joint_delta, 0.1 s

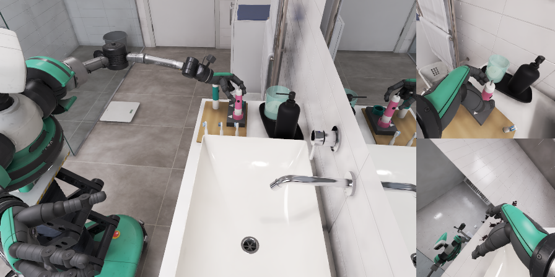R joints 44 22 19 136 7 -78 86, 502 -379 453, 96 26 1, 25 -94 22, 96, tips 15 -12 123, 21 106 124, 4 106 125, -13 107 122, -28 104 102. L joints 82 68 -74 87 -134 45 -72, 692 405 131, 60 -40 -69, -55 -83 0, 46, tips 15 -16 125, 24 -77 125, 6 -78 125, -10 -41 65, -22 -39 58. Torso joints 222. Base. Camera 690 -557 791, -10 72 -68, 99 10 -4

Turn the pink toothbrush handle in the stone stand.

R500500500500500500500500 L501473500523398610642500t500500500i500501500m500500500r500500501l500500501 B500500500
